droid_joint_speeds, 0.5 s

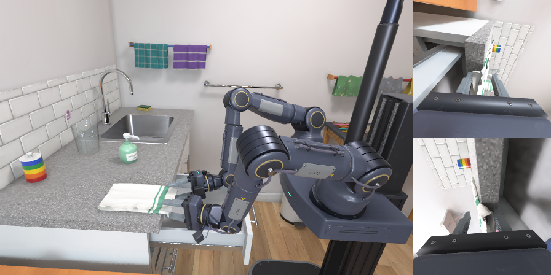R joints -16 80 1 96 2 -72 -108, 614 51 913, 94 30 -13, -14 0 -99, 54. L joints 16 68 3 106 -28 -70 -107, 613 149 913, 95 -28 -13, 14 1 99, 45. Torso joints 592. Base. Camera 469 779 1451, 3 -92 -39, -100 -5 3

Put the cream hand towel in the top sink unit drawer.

[-0.01, -0.06, 0.00, 0.03, 0.02, 0.03, -0.01, 0.62, -0.02, -0.06, 0.00, 0.03, 0.03, 0.04, 0.00, 0.69, 0.000, 0.000, 0.000, 0.000]
